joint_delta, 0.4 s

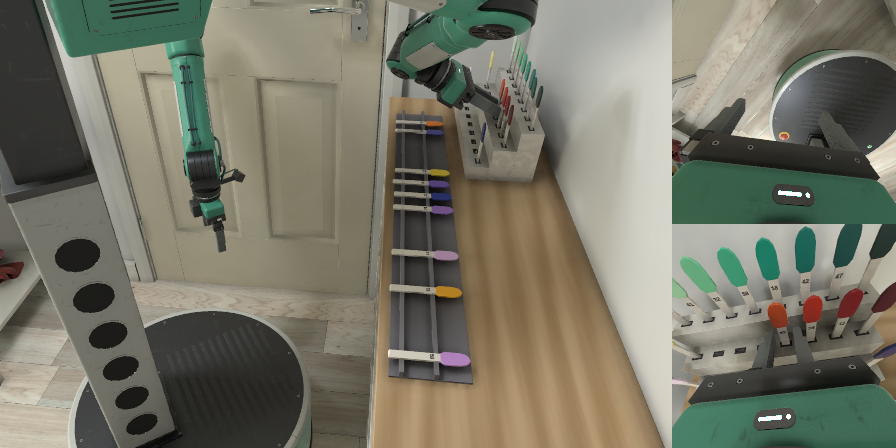R joints 72 12 -116 80 20 -91 127, 694 -123 929, 72 -50 -47, -57 -82 0, 27. L joints 27 33 -121 76 14 -36 104, 175 253 526, 0 0 -100, -2 -100 0, 110. Torso joints 797. Camera -77 -839 1412, 39 68 -62, 88 -48 1

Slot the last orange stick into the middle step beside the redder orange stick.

R507519532529546517473500
